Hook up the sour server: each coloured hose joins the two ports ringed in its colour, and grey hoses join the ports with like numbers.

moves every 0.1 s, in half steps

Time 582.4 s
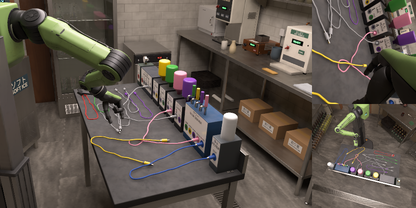C525 R462669563531589465559510580041t515508625i515586626m507543574r490540566e469587506

Rt500511500i500489500
Rt500509500i500489500
Rt500501499i500496499
Rt501506499i501492499m500500497r500500497
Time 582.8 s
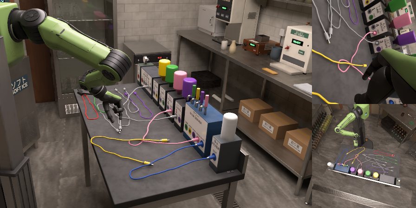C525 R462669563531589465559510580021t515522624i515572626m507543574r490540566e469587506

Rt500499500i500499500m499500500r500500501
Rt500502500i500495500r499500500
Ri500501500m500500502r500500502
Rt500503500i500496499r500500501
Rt500501500i500501500
hold
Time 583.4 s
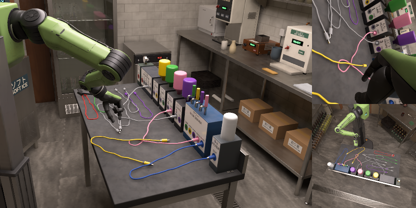C525 R462669563531589465559510580016t515525624i515568625m506543574r490540566e469587506

hold
B503500500
B510500499
B521500497
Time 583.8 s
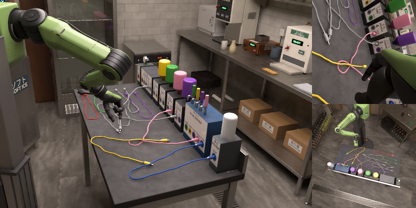C525 R462669565531589466559510580017t515525624i515569625m506543574r490540566e470587508

B533500495
B543500493
B551500492
B557499491
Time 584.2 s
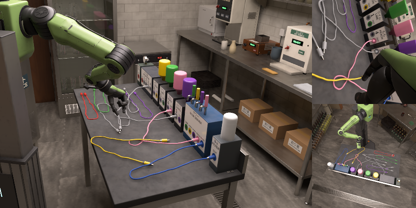C525 R465669583530589465561510579017t515525624i515569625m506543574r490540566e472587524

B562499491
B564499492
B566499493
B565499492
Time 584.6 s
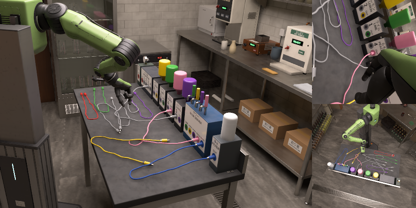C525 R470669608529589464563510577017t515525624i515569625m506543574r490540566e475587548

B562499493
B556500494
B549500495
B540500494
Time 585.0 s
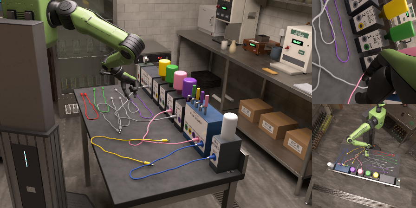C525 R475669630529588463565511576017t515525624i515569625m506543574r490540566e478587571

B531500495
B520500497
B509500498
B498500493
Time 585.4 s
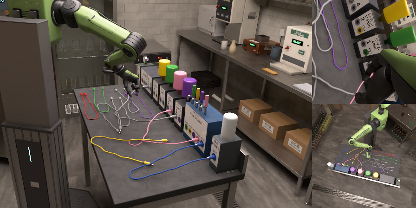C525 R476669636528588463565511575017t515525624i515569625m506543574r490540566e480587579

B486500481
B475501464
R499498490 B466501450
B460502440
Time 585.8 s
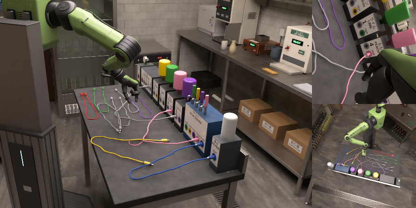C525 R476669611524588460574511567017t515525624i515569625m506543574r490540566e475587558

B455503433
B453503430
B454503433
B458502438
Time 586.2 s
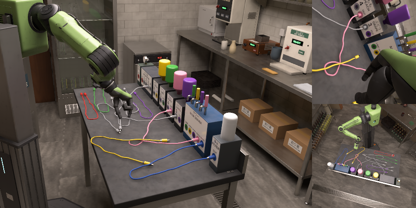C525 R469669566515589456586510550017t515525624i515569625m506543574r490540566e457586517

B464502447
B472501459
B483501474
B493500490
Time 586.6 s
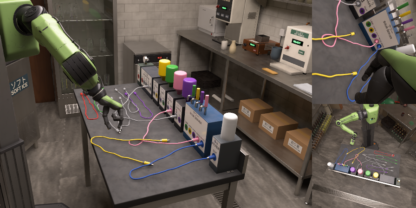C525 R461669544510589455591510540017t515525624i515569625m506543574r490540566e442586493

R503500509
hold
hold
hold
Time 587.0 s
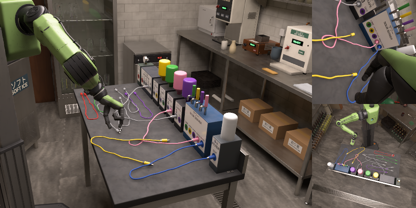C525 R462669546510589455591510540017t515525624i515569625m506543574r490540566e442587493

R498500496
hold
hold
hold
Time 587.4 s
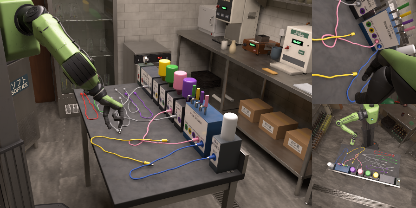C525 R462669546510589455591510540017t515525624i515569625m506543574r490540566e441587492

hold
R498500499
R498510499e500510500
R500526500e500526500
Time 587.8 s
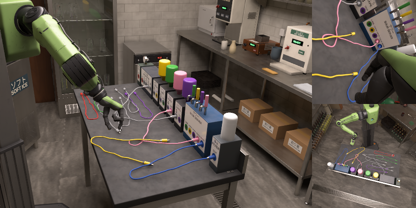C525 R462671545510589455591510540017t515525624i515569625m506543574r490540566e441588492

R501540503e496544499
R499550502e491554496
R498550499e492552497
R498542499e503540502
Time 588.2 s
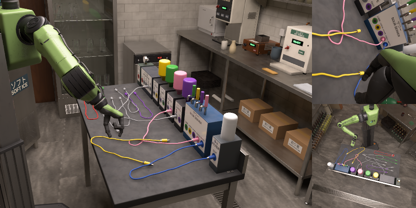C525 R462681545510589454591511540017t515525624i515569625m506543574r490540566e440598492

R499528502e511524505
R499512502
hold
hold
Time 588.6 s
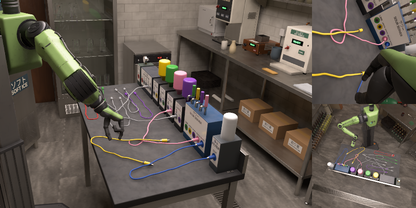C525 R462684546510589455591510540017t515525624i515569625m506543574r490540566e441601492

hold
hold
R506500499504508498500
R509500497509518494500
